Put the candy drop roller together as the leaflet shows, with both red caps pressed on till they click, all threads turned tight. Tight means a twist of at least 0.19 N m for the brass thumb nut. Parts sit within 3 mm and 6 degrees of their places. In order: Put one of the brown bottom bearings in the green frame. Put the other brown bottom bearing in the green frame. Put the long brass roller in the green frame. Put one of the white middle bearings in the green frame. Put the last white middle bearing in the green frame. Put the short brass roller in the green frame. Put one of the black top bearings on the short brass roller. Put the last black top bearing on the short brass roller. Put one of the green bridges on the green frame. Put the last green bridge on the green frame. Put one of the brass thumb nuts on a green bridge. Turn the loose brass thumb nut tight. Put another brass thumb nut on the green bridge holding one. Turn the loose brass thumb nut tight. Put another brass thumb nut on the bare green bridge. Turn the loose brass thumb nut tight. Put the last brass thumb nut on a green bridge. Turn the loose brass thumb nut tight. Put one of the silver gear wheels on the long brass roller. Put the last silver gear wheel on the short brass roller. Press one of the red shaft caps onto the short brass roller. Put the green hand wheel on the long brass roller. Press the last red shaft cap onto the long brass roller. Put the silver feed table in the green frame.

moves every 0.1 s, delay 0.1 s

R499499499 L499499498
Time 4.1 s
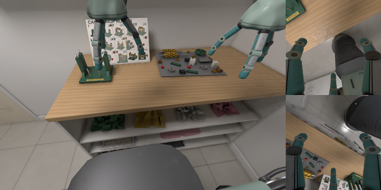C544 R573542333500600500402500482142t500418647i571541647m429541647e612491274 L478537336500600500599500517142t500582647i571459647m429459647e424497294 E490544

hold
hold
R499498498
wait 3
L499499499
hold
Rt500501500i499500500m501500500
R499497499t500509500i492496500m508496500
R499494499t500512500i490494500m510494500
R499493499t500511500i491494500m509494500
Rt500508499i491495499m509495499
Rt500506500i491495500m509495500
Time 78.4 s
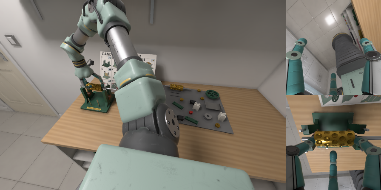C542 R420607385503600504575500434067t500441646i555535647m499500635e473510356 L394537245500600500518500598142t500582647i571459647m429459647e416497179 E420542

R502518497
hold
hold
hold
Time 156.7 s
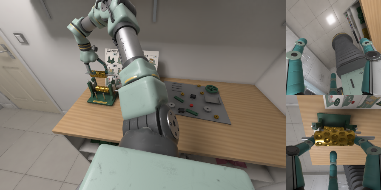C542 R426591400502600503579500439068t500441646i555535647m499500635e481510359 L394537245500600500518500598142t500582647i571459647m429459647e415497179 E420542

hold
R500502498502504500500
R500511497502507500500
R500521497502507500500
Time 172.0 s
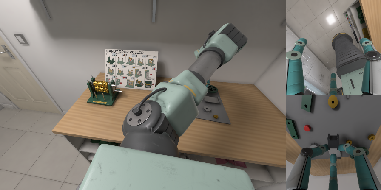C542 R597620401524597490578487562024t500479647i518511647m486508645e566529347 L393537245500600500518500598142t500582647i571459647m429459647e414497181 E420542

B528502500
B541503500
B549503500
B551503500
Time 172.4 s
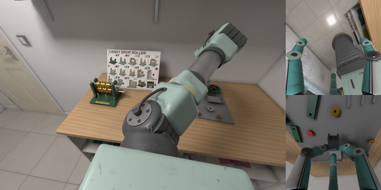C542 R596621401523597490578488562024t500479647i518511647m486508645e563529347 L392537245500600500518500598142t500582647i571459647m429459647e411498181 E420542

R498498499500500499500 B545503500
B534503500
B518502500
hold
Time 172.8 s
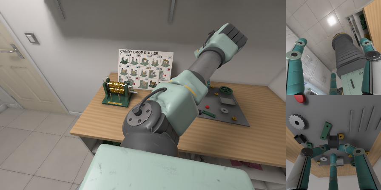C542 R599619400525596490577487562024t500479647i518511647m486508645e569529346 L394538245501600500517500598142t500582647i571459647m429459647e417497180 E420542

hold
hold
hold
hold
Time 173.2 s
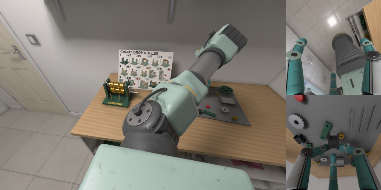C542 R597621401524597490578487562024t500479647i518511647m486508645e564529347 L394537245500600500518500598142t500582647i571459647m429459647e412497181 E420542

hold
hold
hold
hold
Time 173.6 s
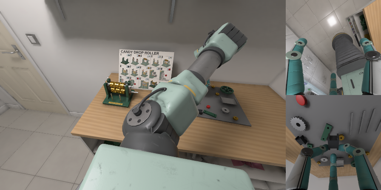C542 R598620401525596490577487562024t500479647i518511647m486508645e567529347 L393538245501600500518500598142t500582647i571459647m429459647e415498180 E420542

hold
hold
hold
R497486499
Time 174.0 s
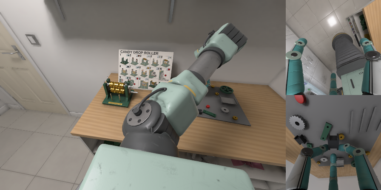C542 R597620401524597490578487562024t500479647i518511647m486508645e566529347 L393537245500600500518500598142t500582647i571459647m429459647e414497181 E420542

R492474499500501500500
R478465499501505501500 L502498498
R460465499502510501500
R444472499502515502500
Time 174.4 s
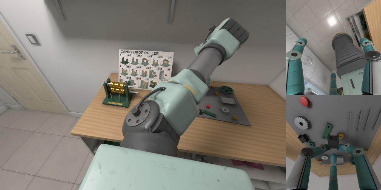C542 R595614401524597490578487561024t500479647i518511647m486508645e565525346 L393537245500600500518500598142t500582647i571459647m429459647e414497180 E420542

R434480500502517502500
R430486500502518502500
R429488500502517502500
R429489500502517502500
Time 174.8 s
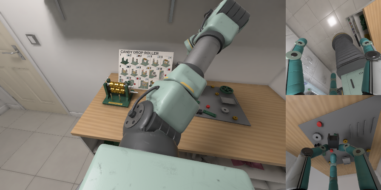C542 R576607401521597488588487546024t500479647i518511647m486509645e558514347 L393537245500600500518500598142t500582647i571459647m429459647e414497181 E420542

R429489500501517502500i497494498e476487509
R429489500501517502500e475490510
R429489500501518502500
R430488500501518502500
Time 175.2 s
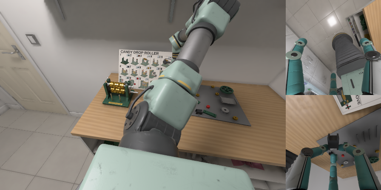C542 R552604401517598487595487529024t500479647i519511647m486508645e550509349 L393537245500600500518500598142t500582647i571459647m429459647e414497180 E420542

R430488500501518502500
R429488500501517502500
R429489500501517502500
R429489499501517502500
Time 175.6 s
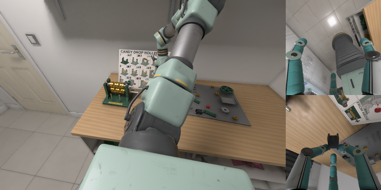C542 R530600402513598485599488509024t500479647i519511647m486509645e541506352 L393537245500600500518500598142t500582647i571459647m429459647e415497181 E420542

R430489499500518501500
R430489500500518501500
R430488500500518501500
R429488500500517502500
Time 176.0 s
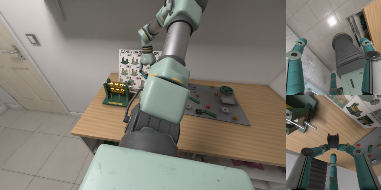C542 R506597402509598483599489490024t500479647i519511647m486508645e530505356 L393537245500600500518500598142t500582647i571459647m429459647e415497180 E420542

R429488500500517502500
R429488500499517502500
R430489500499517501500
R430489500499518501500
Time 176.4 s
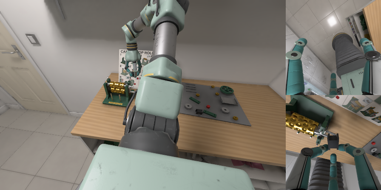C542 R483594402505598482595490471024t500479647i519511647m486508645e519506360 L394537245500600500518500598142t500582647i571459647m429459647e415497180 E420542

R430489499499518501500
R430488499499518501500
R430489499499517501500
R431496500499517501500
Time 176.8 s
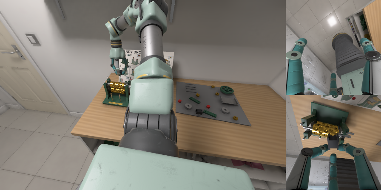C542 R460590402501598480588489453024t500479647i519511647m486509645e504509363 L394537245500600500518500598142t500582647i571459647m429459647e415497180 E420542

R436506500499516501500
R453518499499512501500
R472525499
R489520499500503501500
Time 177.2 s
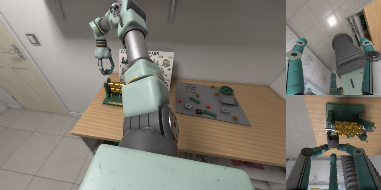C542 R439591403497598478578488438024t500479647i519511647m486509645e487515364 L394537245500600500518500598142t500582647i571459647m429459647e415497180 E420542

R498511499
hold
hold
hold
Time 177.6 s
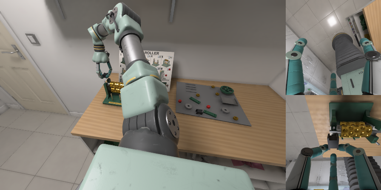C542 R436597403496597478576489436024t500479647i519511647m486509645e484518365 L394537245500600500518500598142t500582647i571459647m429459647e415497180 E420542

hold
hold
hold
hold
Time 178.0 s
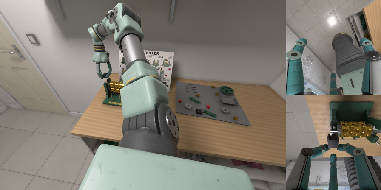C542 R436597403496597478576489436024t500479647i519511647m486509645e485518365 L394537245500600500518500598142t500582647i571459647m429459647e415497180 E420542

hold
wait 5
R502498497
hold
hold
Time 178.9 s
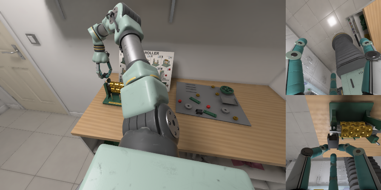C542 R436597403496597478576489436024t500479647i519511647m486509645e485518365 L394537245500600500518500598142t500582647i571459647m429459647e415497180 E420542

hold
R502503498498502501500
R502508497496504502500
R502515497496504502500
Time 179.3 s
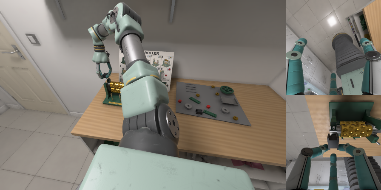C542 R436597402495597477576489436024t500479647i519511647m486509645e485518365 L394537245500600500518500598142t500582647i571459647m429459647e415497180 E420542

R502518498
R502514498499501501500
R501507498
hold
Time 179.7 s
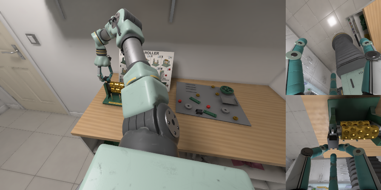C542 R436603402493596474574488434024t500479647i519511647m486509645e485522367 L394537245500600500518500598142t500582647i571459647m429459647e415497180 E420542

hold
R502498498
hold
hold
hold
